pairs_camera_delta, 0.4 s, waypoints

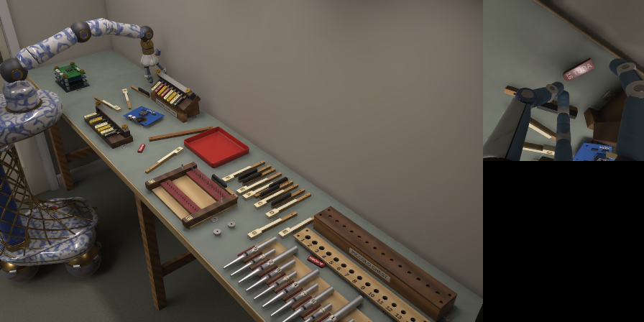R -469 -426 2565, 2 82 57, 60 45 -66, 46, tips 0 -8 147, 66 38 147, -8 4 147. Base. Camera 1153, -2 -82 -57

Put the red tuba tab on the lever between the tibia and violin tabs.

position x=-2 y=+15 z=+9 rotation rx=+0.0 ry=-0.1 rz=-0.7 grip=-1 thumb thumb_x=+0 thumb_y=+1 thumb_z=+0 index index_x=+0 index_y=-1 index_z=+0 middle middle_x=+1 middle_y=-1 middle_z=+0 | base forward=+0 left=+0 turn_left=+0.0
